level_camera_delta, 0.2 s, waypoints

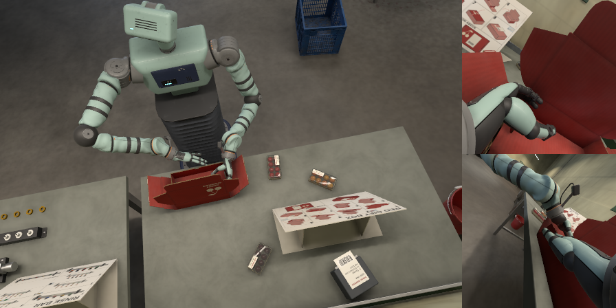R -300 1281 574, 26 96 -8, 92 -27 -27, 24, tips 46 87 63, 23 121 81, 6 127 87. L -179 1214 454, -77 22 -60, -63 -14 76, 44, tips 13 -11 105, 18 -68 105, 3 -68 105. Base. Camera 2096, -8 90 43, 100 9 0

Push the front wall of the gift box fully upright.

R501500497500501500501t500499500i500500500m496502497 L499523505474507486501t500500500i500501500m495498501 B500500500
